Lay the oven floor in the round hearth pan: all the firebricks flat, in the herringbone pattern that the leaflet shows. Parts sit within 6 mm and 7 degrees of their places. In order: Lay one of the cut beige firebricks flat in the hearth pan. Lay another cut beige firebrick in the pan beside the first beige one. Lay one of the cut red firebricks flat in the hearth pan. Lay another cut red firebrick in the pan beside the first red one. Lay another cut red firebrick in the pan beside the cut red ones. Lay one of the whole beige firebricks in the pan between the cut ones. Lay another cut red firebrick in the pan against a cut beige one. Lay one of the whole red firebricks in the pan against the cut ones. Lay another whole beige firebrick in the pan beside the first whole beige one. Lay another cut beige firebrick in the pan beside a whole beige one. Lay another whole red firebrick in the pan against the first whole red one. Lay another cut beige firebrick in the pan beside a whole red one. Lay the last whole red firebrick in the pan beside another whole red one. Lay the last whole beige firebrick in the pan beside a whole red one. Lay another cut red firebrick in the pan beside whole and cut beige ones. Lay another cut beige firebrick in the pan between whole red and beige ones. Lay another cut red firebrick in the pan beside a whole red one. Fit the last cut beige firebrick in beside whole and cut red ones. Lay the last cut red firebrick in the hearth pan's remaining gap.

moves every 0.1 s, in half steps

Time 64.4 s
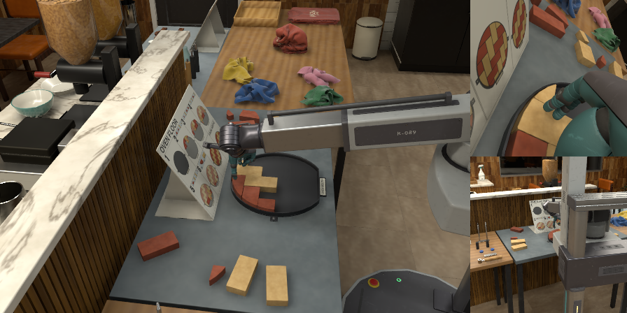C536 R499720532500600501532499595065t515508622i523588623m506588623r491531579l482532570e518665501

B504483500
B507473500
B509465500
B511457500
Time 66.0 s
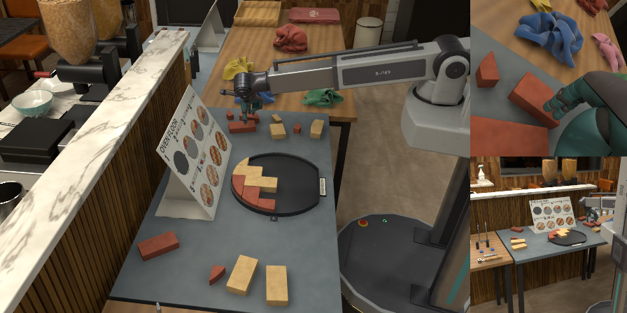C536 R509720621500600500532500595065t515508622i523588623m506588623r491531579l482532570e528665592

B510459500
B508467500
B506477500
B504486500
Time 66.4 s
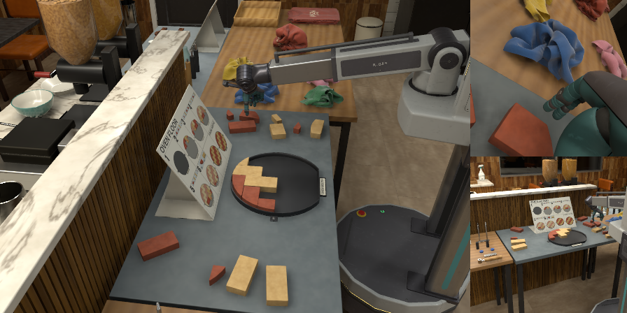C536 R511720639500600500532500595065t515508622i523588623m506588623r491531579l482532570e530665607

hold
hold
hold
hold
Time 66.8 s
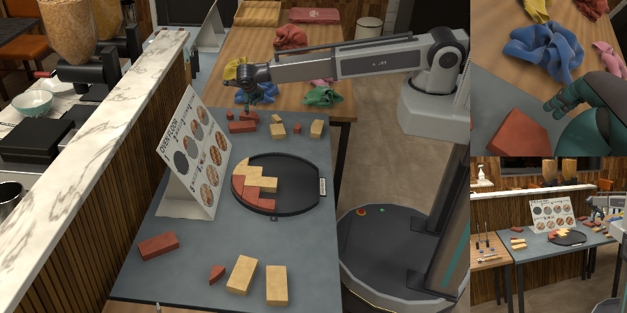C536 R511720640500600501532500595065t515508622i523588623m506588623r491531579l482532570e530665609

hold
R498518506
R494534508498498500500
R496542506
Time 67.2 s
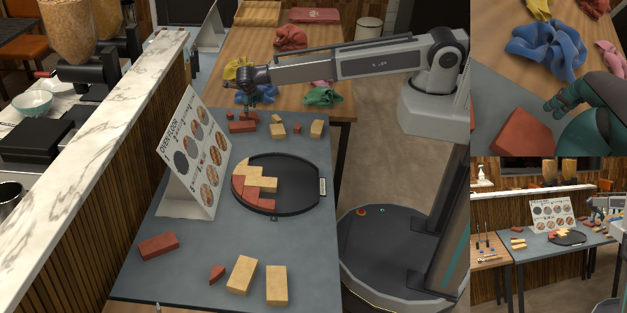C536 R510723640500600500531500595065t515508622i523588623m506588623r491531579l482532570e529668609

R500540502t500502500i500501500m500498500
R500528502t500505500i500497500m500495500
R500516502t500509500i500494500m500492500
R500508502t500511500i500491500m500490500
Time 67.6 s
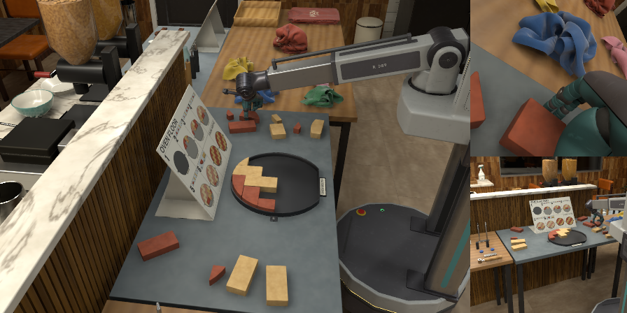C536 R510730640500600500531500595057t515512622i523585623m506583623r491531579l482532570e529673609

Ri500490500m500494500
Rt501499500i500501500m500497499r500500499
Rt501508498i500498500m500492498r500499497l501500498
Rt502518496i499493500m500488497r500499496l501499496
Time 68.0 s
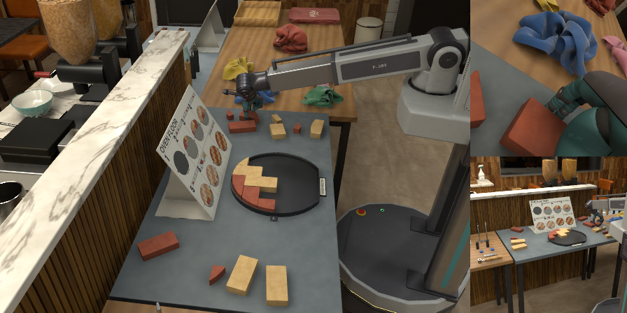C536 R510730640500600500531500595051t515514622i524581623m506580623r491531577l482532569e529673609

R500498500t502522496i499490500m500487497r500499496
R500494502t502523495i499488499m500484496r500499496l501499496
R500480502r500499496l501500496
R500464500500498500500t501523494r500499496l501500496
